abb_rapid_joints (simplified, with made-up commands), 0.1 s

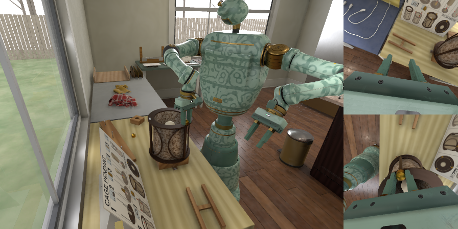R joints 94 -3 -101 60 -113 96 -50, 512 38 268, 0 0 -100, 99 -13 0, 25. L joints 68 79 -77 118 -132 53 14, 484 337 283, 59 -22 -78, -35 -94 0, 47. Torso joints 427. Base. Camera 1152 499 698, -68 -58 -45, -66 75 2
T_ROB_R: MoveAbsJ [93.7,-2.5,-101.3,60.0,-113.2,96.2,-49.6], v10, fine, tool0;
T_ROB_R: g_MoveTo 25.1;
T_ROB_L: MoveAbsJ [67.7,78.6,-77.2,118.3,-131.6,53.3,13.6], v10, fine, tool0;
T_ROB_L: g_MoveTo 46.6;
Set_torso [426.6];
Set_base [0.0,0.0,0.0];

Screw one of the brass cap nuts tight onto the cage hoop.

T_ROB_R: MoveAbsJ [92.6,-2.5,-99.4,59.7,-115.8,97.8,-21.9], v80, fine, tool0;
T_ROB_R: g_MoveTo 0.0;
Set_base [0.1,0.0,0.0];
